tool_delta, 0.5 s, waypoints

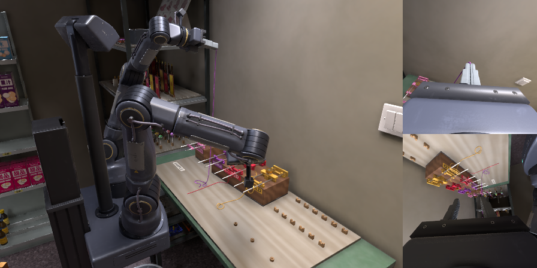R 122 440 840, -4 62 79, -100 1 -6, 50. L 46 89 1107, 84 28 47, 54 -30 -79, 0. Base. Camera 1522, -1 37 93, 100 2 0

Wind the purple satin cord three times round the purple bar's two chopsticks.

R500500500 L623535509486530501500 B500500500
